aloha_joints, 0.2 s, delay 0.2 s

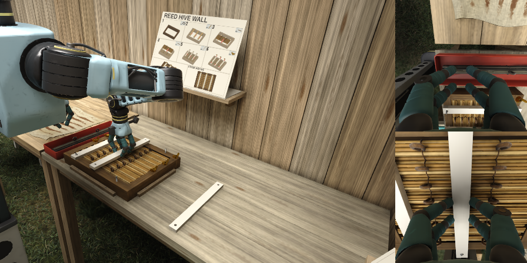R joints 77 14 -111 95 -106 68 -4, 378 1 69, 0 0 -100, 2 -100 0, 24, tips 19 -19 130, 19 20 131, -19 20 131, -19 -19 130. L joints 67 87 -98 136 -115 70 55, 295 299 125, 0 0 -100, 100 2 0, 16, tips 19 16 131, 19 -16 131, -19 -16 131, -19 16 131. Torso joints 814. Base. Camera -219 -768 633, 74 50 -44, 59 -81 7
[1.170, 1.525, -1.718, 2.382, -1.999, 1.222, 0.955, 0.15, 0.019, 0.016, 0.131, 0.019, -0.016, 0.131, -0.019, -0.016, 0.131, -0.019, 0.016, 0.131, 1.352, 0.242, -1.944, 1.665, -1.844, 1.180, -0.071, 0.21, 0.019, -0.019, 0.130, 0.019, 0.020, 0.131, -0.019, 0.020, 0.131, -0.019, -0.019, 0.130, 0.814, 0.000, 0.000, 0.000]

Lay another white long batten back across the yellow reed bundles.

[1.170, 1.525, -1.718, 2.382, -1.999, 1.222, 0.955, 0.15, 0.019, 0.016, 0.131, 0.019, -0.017, 0.131, -0.019, -0.016, 0.131, -0.019, 0.016, 0.131, 1.337, 0.236, -1.952, 1.648, -1.856, 1.167, -0.073, 0.08, 0.019, -0.001, 0.122, 0.019, -0.010, 0.116, -0.019, -0.010, 0.116, -0.019, 0.010, 0.116, 0.814, 0.000, 0.000, 0.000]
